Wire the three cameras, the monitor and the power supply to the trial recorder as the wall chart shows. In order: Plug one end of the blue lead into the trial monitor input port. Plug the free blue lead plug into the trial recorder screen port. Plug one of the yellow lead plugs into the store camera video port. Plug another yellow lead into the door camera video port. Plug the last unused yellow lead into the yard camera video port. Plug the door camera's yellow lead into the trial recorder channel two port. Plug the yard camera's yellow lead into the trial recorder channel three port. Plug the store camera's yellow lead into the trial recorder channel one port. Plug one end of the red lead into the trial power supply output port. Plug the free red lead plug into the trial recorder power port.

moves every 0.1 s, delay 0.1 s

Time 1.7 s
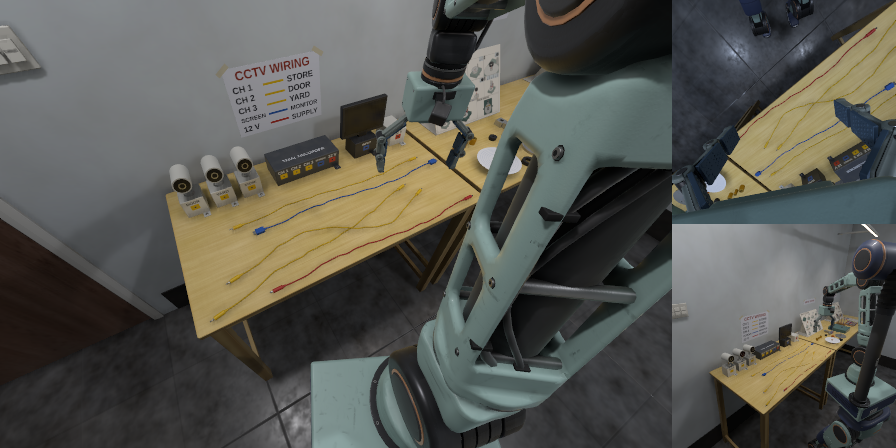C551 R542593366500600499400500494138e529498283

hold
B502498503
B507494510
B514487520
B521481531
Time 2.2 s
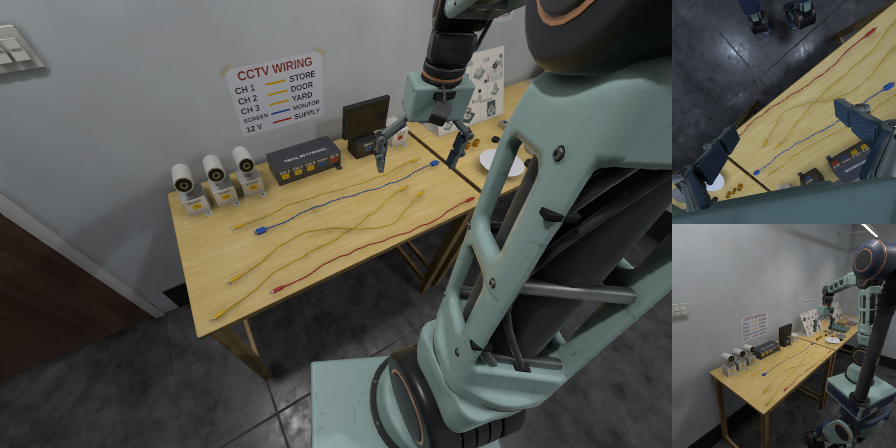C551 R542593366500600500400500494138e529498282

B527477539
B533473546
B536470550
B538468553
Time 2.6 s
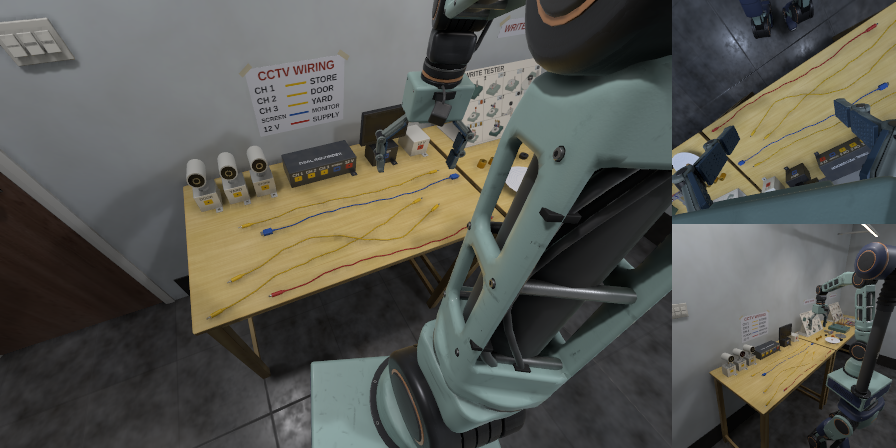C551 R542593365500600499400500494138e528498281

B539467556
B538468555
B536469552
B532473546
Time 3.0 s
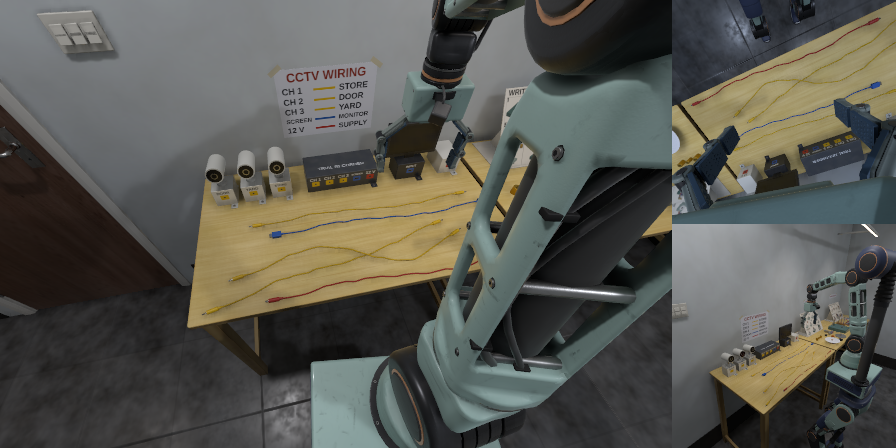C551 R542593365500600499400500494138e527498281

B528477539
B521482530
B515487522
B508493512
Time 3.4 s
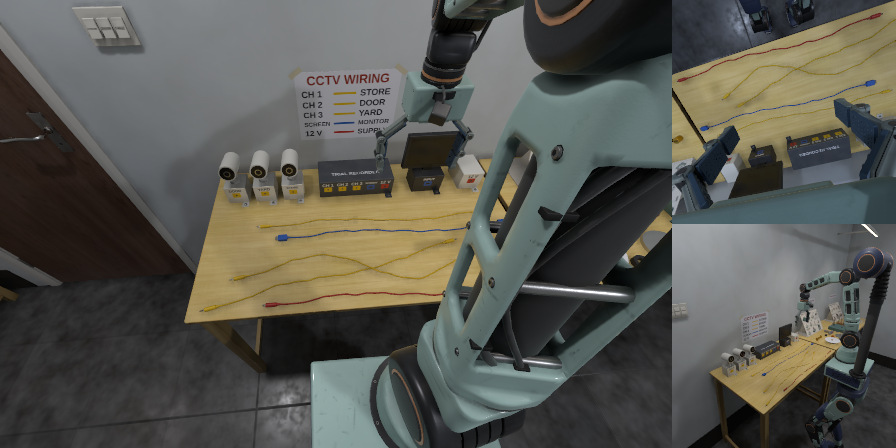C551 R542593365500600499400500494138e528498282

hold
hold
hold
hold
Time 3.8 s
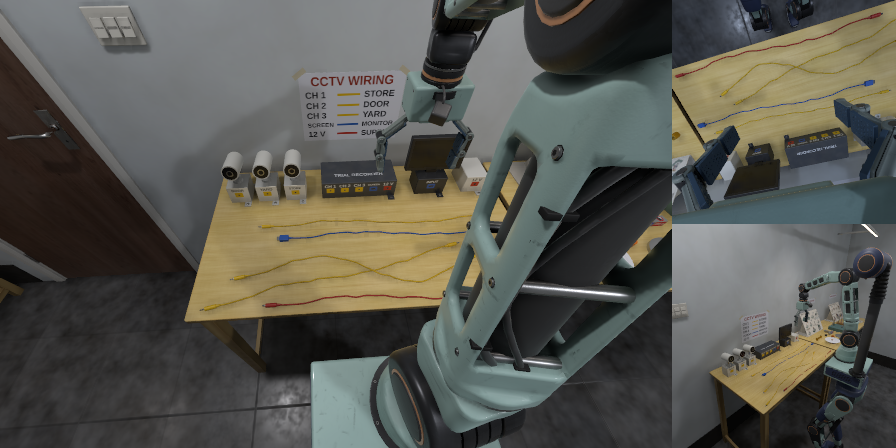C551 R542593366500600499400500494138e529498283

hold
hold
R506504502501503500460
R515509504502506500460
R528517507503511500460
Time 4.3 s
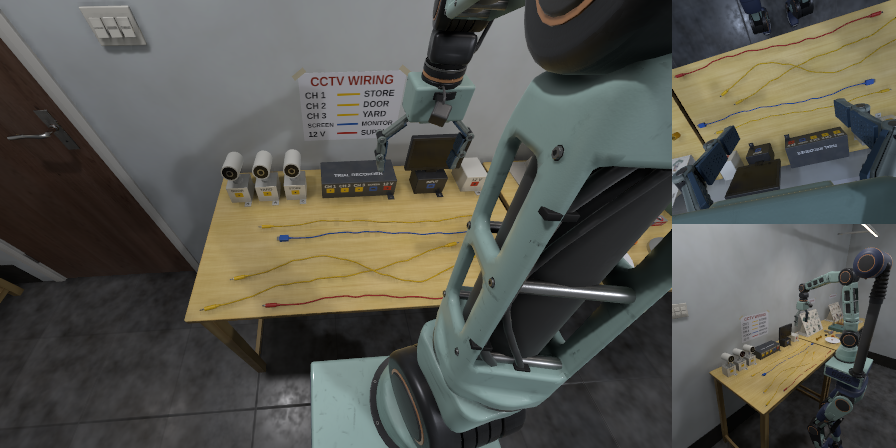C551 R543593366500600500400500495136e529498283

R539525511505516500460
R547531514506520500460
R550532514506521499460
R552534514507522498460
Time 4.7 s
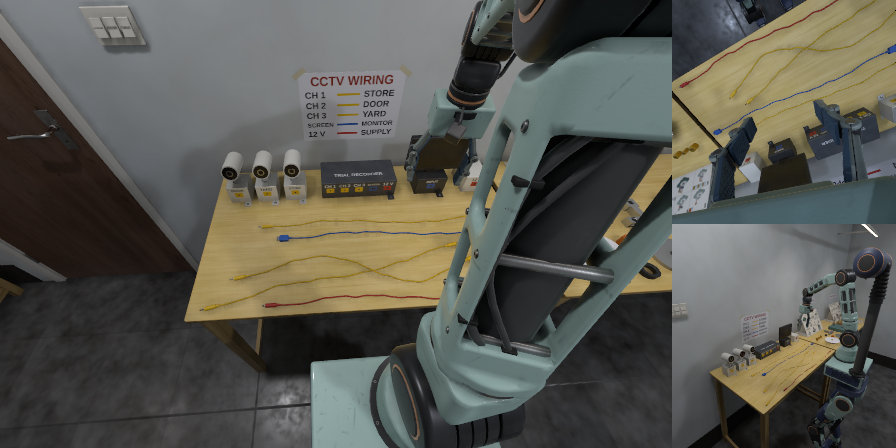C551 R558603370501600506402500517085e530500290

R551535515507522497463
R551536515507522496500
R551536515506522496500
R550536515506522496500
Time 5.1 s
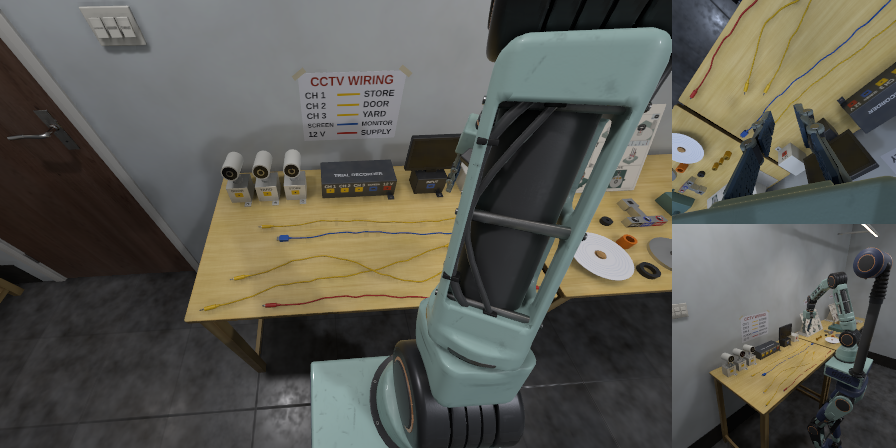C551 R581619376508599514413500548033e533505303

R550536515506522495500
R549536515505522495500
R548537516505522494500
R548538516505522494500
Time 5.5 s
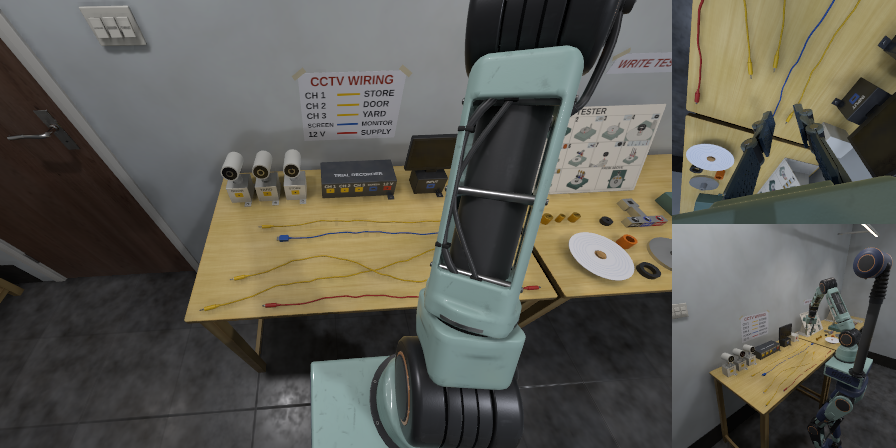C551 R603635382519597516433500575033e539516320

R548538516505522494500
R547537516504521493500
R546536516503521493500
R541532515503519494500
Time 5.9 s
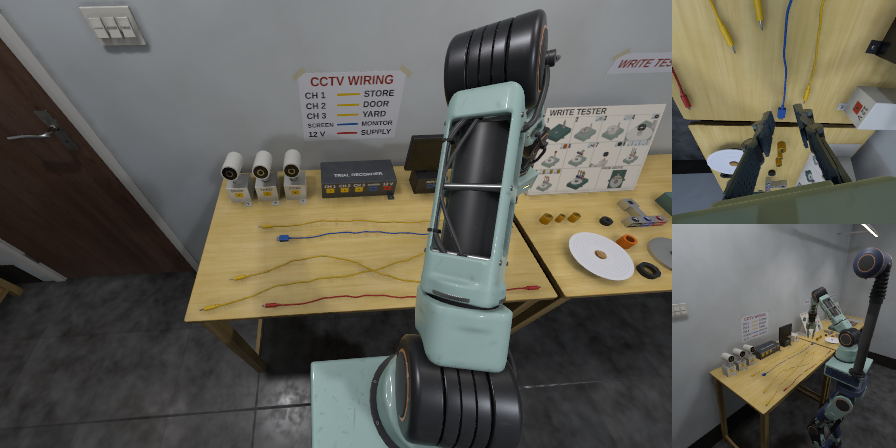C551 R624651388532594513461501592033e544534337

R533527513502515495500
R521518509502510496500
R511510506501505498500
R505503503501502499500
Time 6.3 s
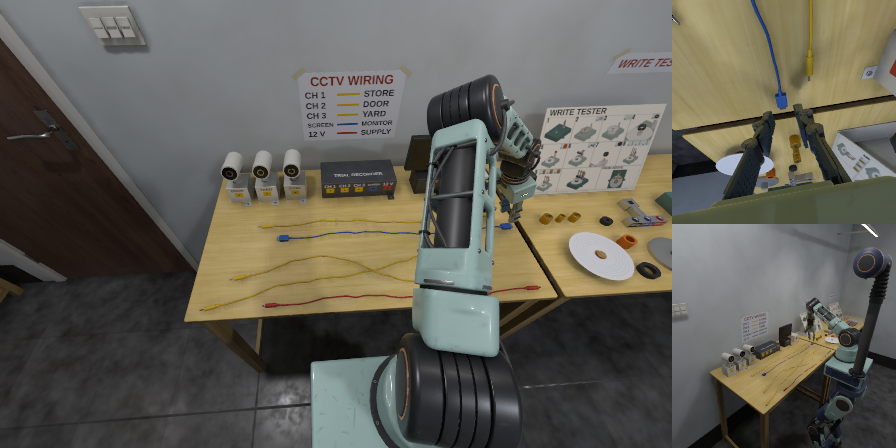C551 R639663393541591506484501599033e547554346

hold
hold
R499500501
R500502500
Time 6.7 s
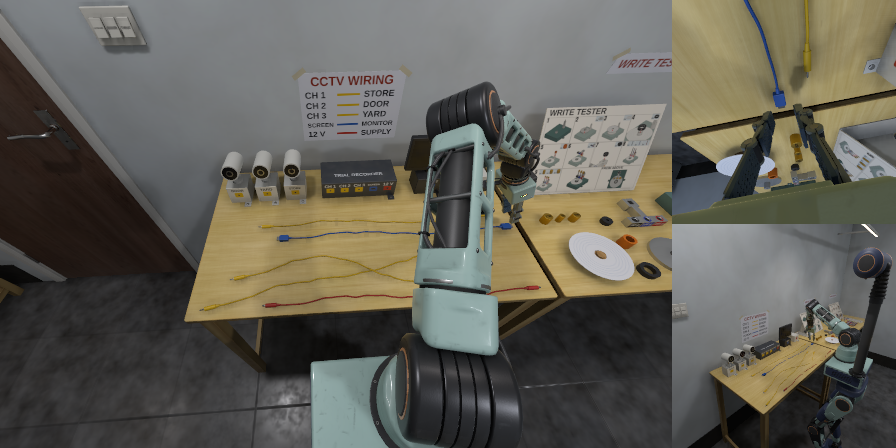C551 R640664394542591506486500599033e548555347

R502508499500503500500
R505515499500505500500
R505520499500505500500e501522507
R504521498500505500500e501521506
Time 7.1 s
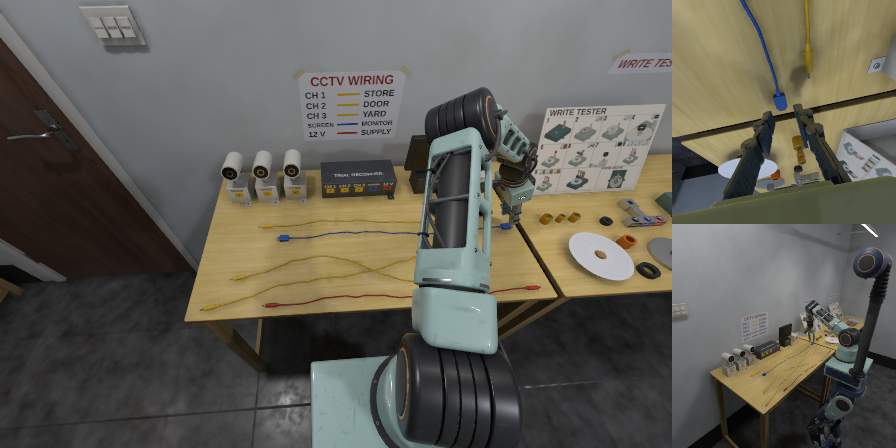C551 R641667394542591504489500599033e549559348

R502519499
R501515500
R500510500
R499506500
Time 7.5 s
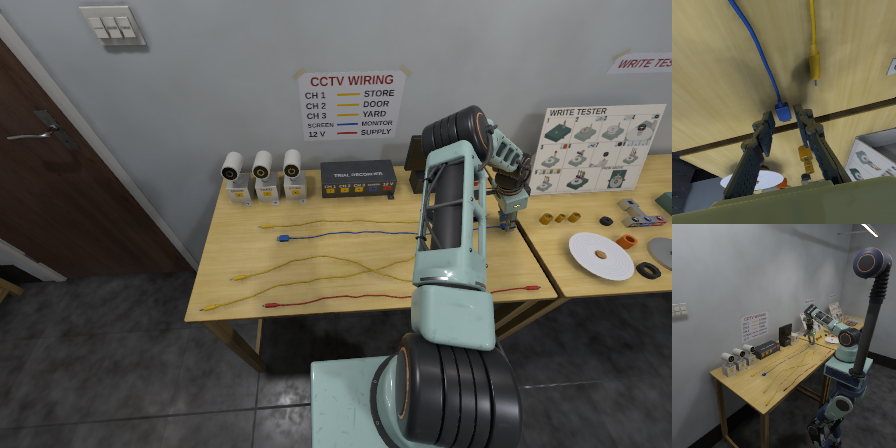C551 R642675393542591502494500600033e549566350

hold
hold
R500502500500500500467
hold
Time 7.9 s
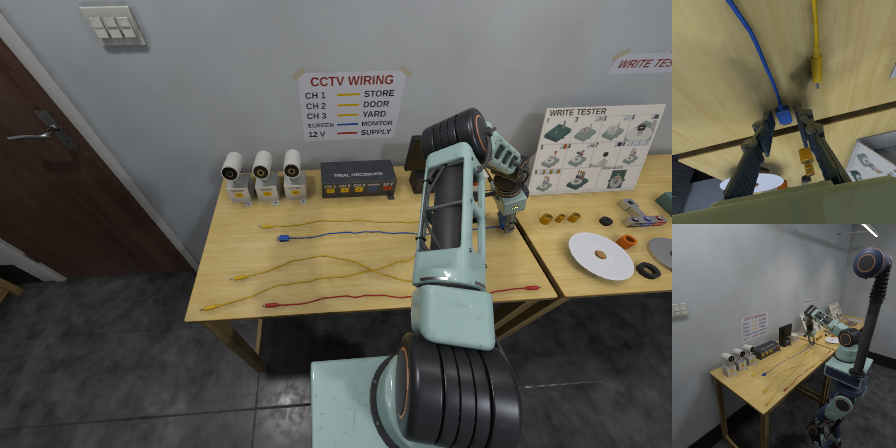C551 R642676393542591502494500600033e550567350

hold
hold
hold
hold
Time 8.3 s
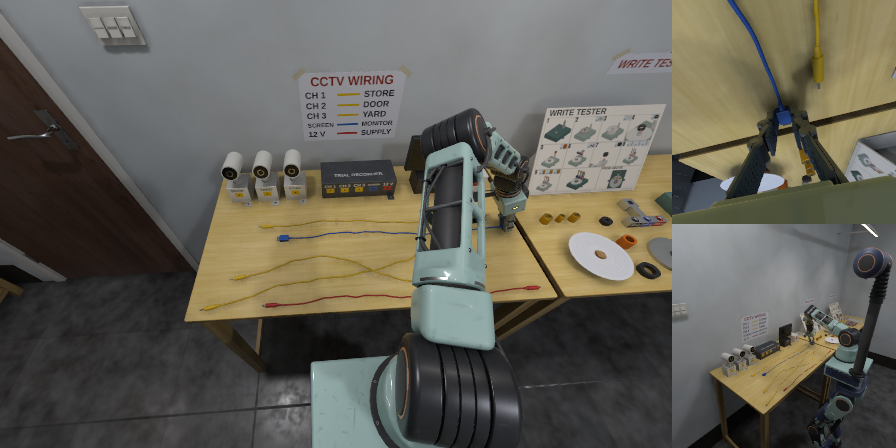C551 R642676393542591502494500600020e550567351

hold
hold
R499494502500497500500
R498485502500493500500
R496470500500487500500
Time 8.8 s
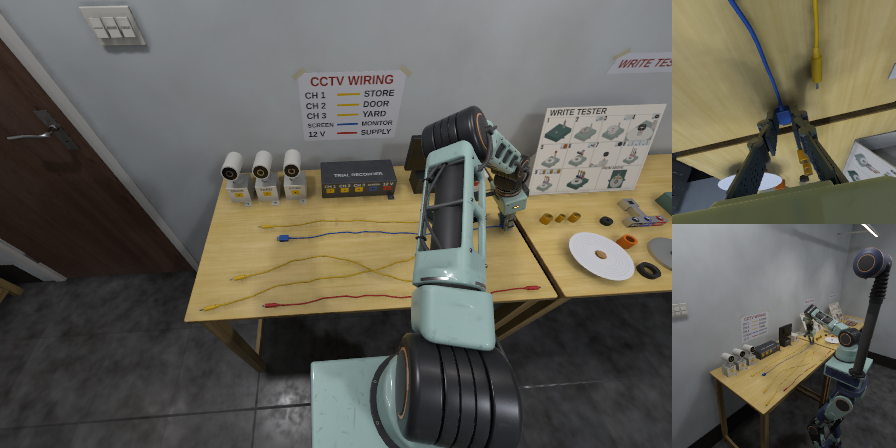C551 R642675393542590504491500600020e549566350

R491458500500481500500
R484454501500476501500
R476456503500473501500
R468465506500473500500
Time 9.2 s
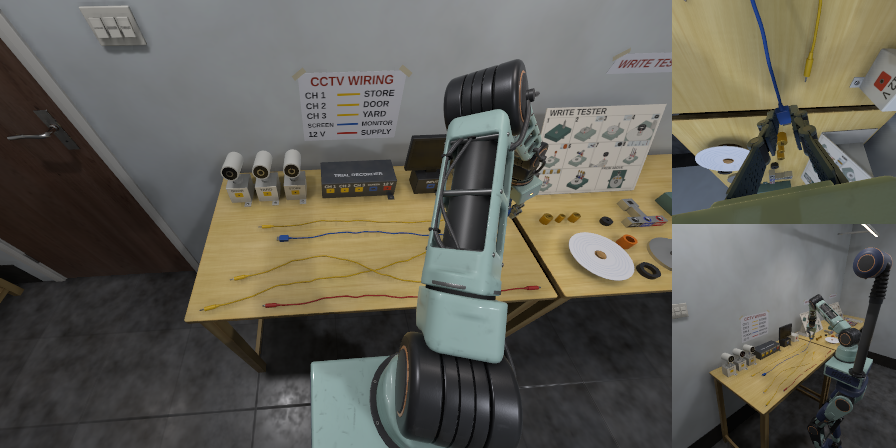C551 R637657394539591517460500592020e550546342

R461474509500473500500
R455485512499472500500
R453495513499472500500
R452505516500472500500
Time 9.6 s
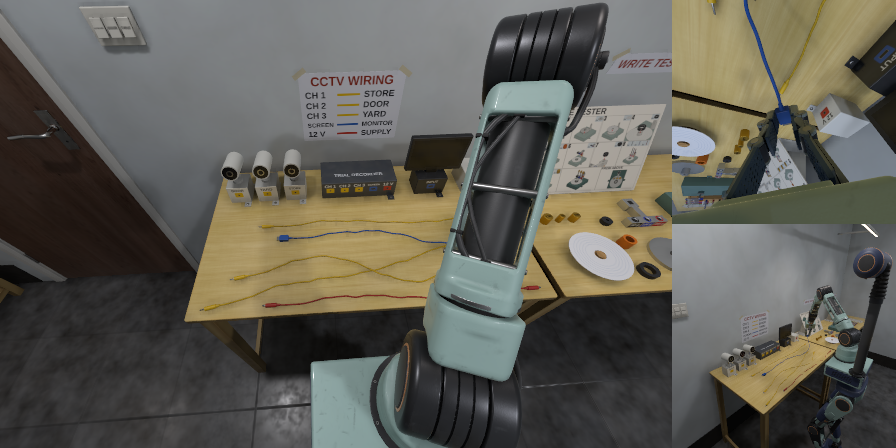C551 R618647398529590531426500567020e551528330

R454512518500472501500
R457518519500472501500
R461522521500473501500
R466526524501473501500
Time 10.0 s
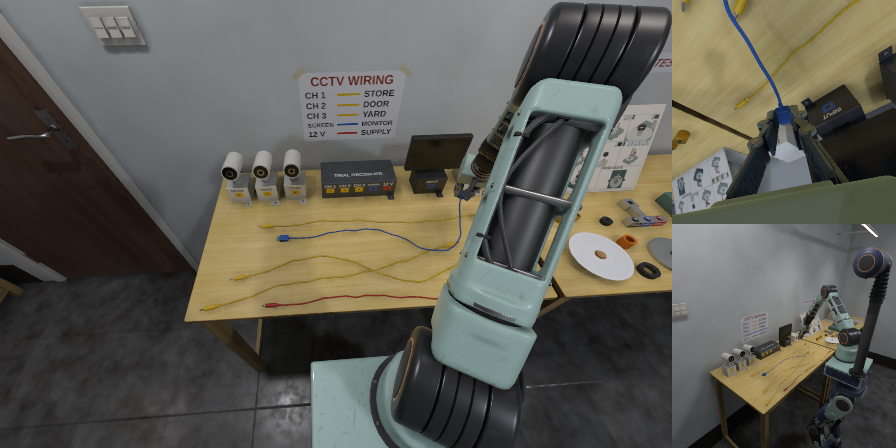C551 R599653406514591540405501531020e558526325

R471528526501474501500
R480526523501480500500
R488522519500486500500
R494514513500493500500
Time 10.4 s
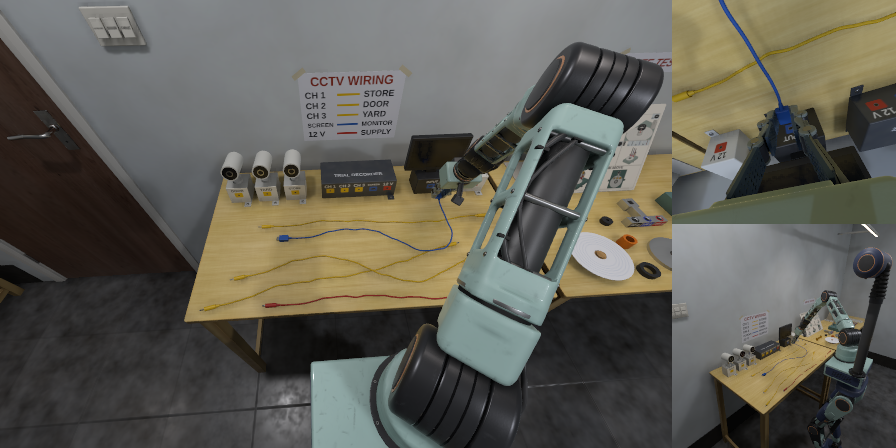C551 R588665417499591542400500497020e569536329

R498507506
R499503502501499500500
R500501501
hold
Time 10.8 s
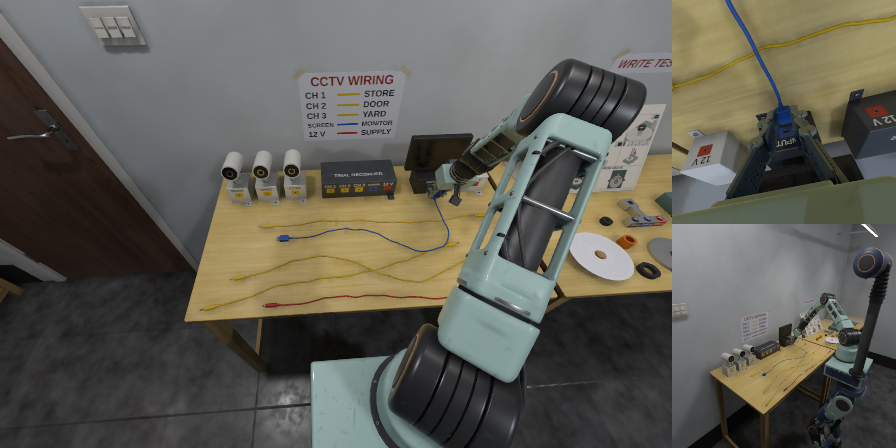C551 R587668420497590543400500492020e571541331

hold
hold
R501501504
R502501508
R502502510499501500500
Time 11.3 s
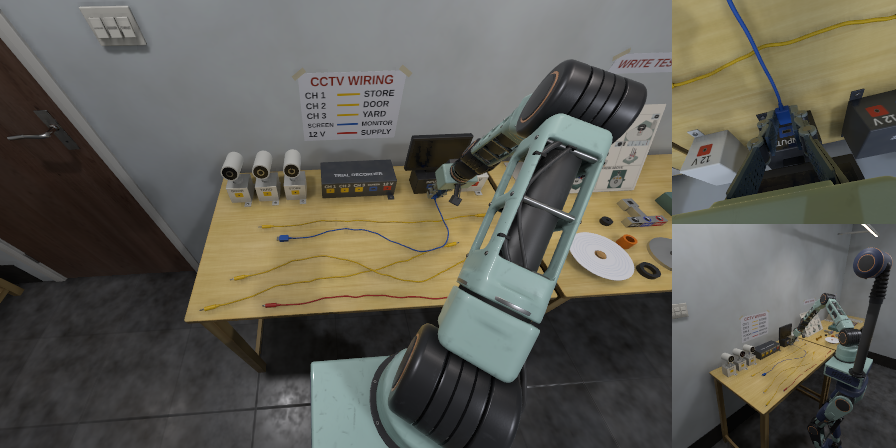C551 R587668420497590543400500492020e571542332

R502501510
R501501508
R500501507
R500500506
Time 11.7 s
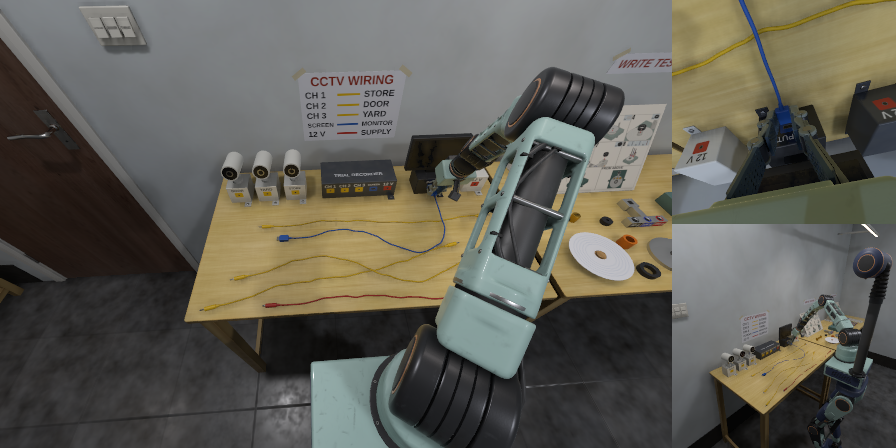C551 R588668424497591542400500493020e569545334

R500499506
R500500505
R500500506
hold
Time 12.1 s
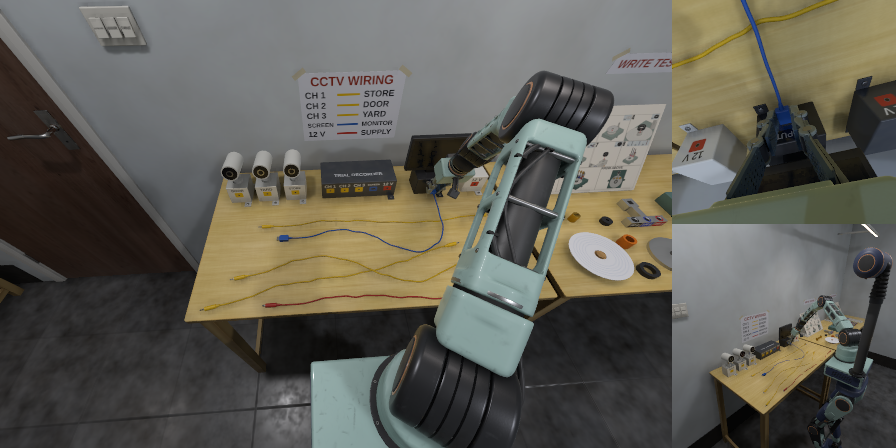C551 R588668427497591542400500493020e569547336

hold
hold
R499500507
R499500510
R499500511
